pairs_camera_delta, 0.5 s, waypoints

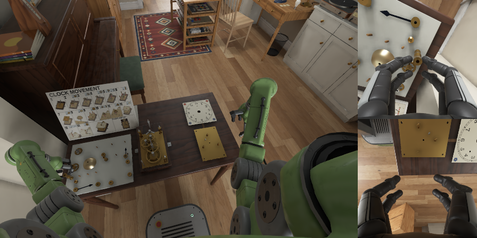R 303 36 763, 0 57 82, -22 -80 55, 69, tips 18 -43 147, 18 42 147, -18 42 147, -18 -42 146. L -572 267 779, 0 57 82, -84 45 -31, 17, tips 18 15 147, 18 -18 146, -18 -17 146, -18 17 146. Base. Camera 857, 0 -57 -82

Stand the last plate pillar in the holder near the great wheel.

R: position x=+0 y=+0 z=+0 rotation rx=+0.0 ry=+0.0 rz=+0.0 grip=+1 thumb thumb_x=+0 thumb_y=+0 thumb_z=+0 index index_x=+0 index_y=+0 index_z=+0 middle middle_x=+0 middle_y=+0 middle_z=+0 ring ring_x=+0 ring_y=+0 ring_z=+0 | L: grip=-4 thumb thumb_x=+0 thumb_y=-2 thumb_z=+0 index index_x=+0 index_y=+1 index_z=+0 middle middle_x=+0 middle_y=+8 middle_z=+0 ring ring_x=+0 ring_y=-8 ring_z=+0 | base forward=+0 left=+0 turn_left=+0.0
